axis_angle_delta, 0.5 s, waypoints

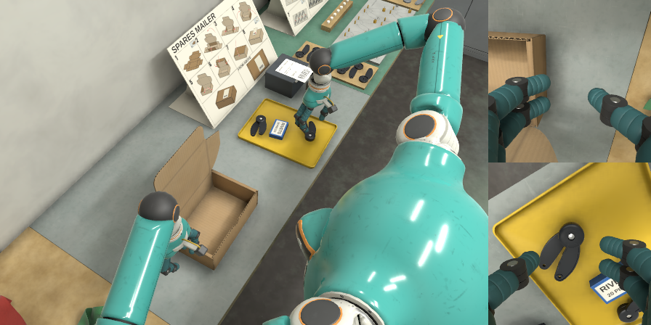R 363 -423 881, 0 -1 -100, 41 91 -1, 54, tips 0 -36 145, 12 35 147, -12 35 146. L 399 179 955, 1 -10 -100, -4 99 -10, 34, tips 0 26 145, 12 -25 146, -12 -25 147. Base. Camera 35 472 1881, 33 -51 -79, -84 -54 -1

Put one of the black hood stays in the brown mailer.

right position: -0.2 0.0 -6.2; rotation: 0.53 -0.06 0.85 0.4; gripper: 5.4; thumb: 0.0 0.0 0.0; index: 0.0 0.1 0.0; middle: 0.0 0.0 0.0
left position: 0.0 0.0 -0.1; rotation: 0.11 0.98 0.14 0.1; gripper: 3.4; index: 0.0 0.1 0.0; middle: 0.0 0.0 0.0
base: 0.0 0.0 0.0
